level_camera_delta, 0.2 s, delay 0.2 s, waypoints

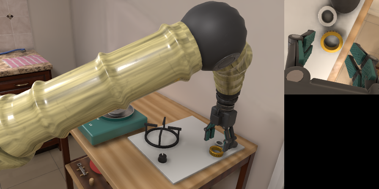R 323 534 766, 0 100 -1, 59 -1 -81, 76. Camera 602, 1 40 91, 100 -3 0

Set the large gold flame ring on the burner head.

R501534499500499501500
